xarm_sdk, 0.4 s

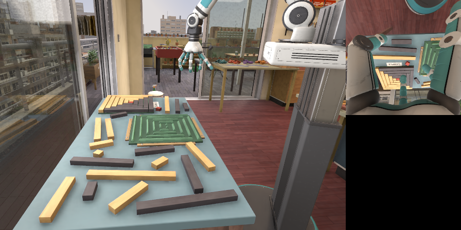R 533 -102 247, 0 0 -100, 53 85 0, 108, tips 0 -66 147, 113 -37 129, 35 48 147, -35 48 147, -113 -37 129. Base. Camera 273 1102 424, 27 -89 -36, -95 -30 3
arm.set_servo_cartesian([532.7, -101.9, 246.8, -179.8, -0.1, 147.9])
arm.set_gripper_position(581)
arm.move_thumb(0.0, -66.5, 147.0)
arm.move_index(112.8, -36.8, 129.2)
arm.move_middle(35.4, 48.3, 147.0)
arm.move_ring(-35.4, 48.3, 147.0)
arm.move_little(-112.8, -36.8, 129.2)
base.move(0.0, 0.0, 0.0)

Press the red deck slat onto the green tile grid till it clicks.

arm.set_servo_cartesian([555.4, -89.1, 237.7, -179.9, -0.1, 130.5])
arm.set_gripper_position(415)
arm.move_thumb(0.0, -53.3, 147.0)
arm.move_index(113.3, -37.0, 129.1)
arm.move_middle(24.2, 33.9, 147.0)
arm.move_ring(-24.2, 33.9, 147.0)
arm.move_little(-113.3, -37.0, 129.1)
